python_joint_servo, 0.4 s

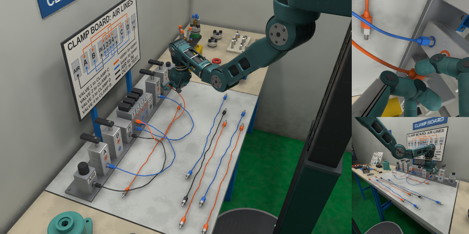R joints 26 33 68 -7 -111 -18, 557 -234 90, 47 -14 -87, 87 -11 48, 24, tips 0 29 104, 14 8 136, -14 8 136. Torso joints 792. Base. Camera 29 923 973, 31 -71 -64, -92 -40 0
arm.servo_j([0.454, 0.574, 1.190, -0.123, -1.930, -0.314])
arm.gripper.move(0.024)
arm.move_thumb(0.000, 0.029, 0.104)
arm.move_index(0.014, 0.008, 0.136)
arm.move_middle(-0.014, 0.008, 0.136)
torso.move(0.792)
base.move(0.000, 0.000, 0.000)

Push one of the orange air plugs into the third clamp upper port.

arm.servo_j([0.426, 0.607, 1.116, -0.169, -1.922, -0.491])
arm.gripper.move(0.009)
arm.move_index(0.005, 0.003, 0.130)
arm.move_middle(-0.004, 0.003, 0.130)
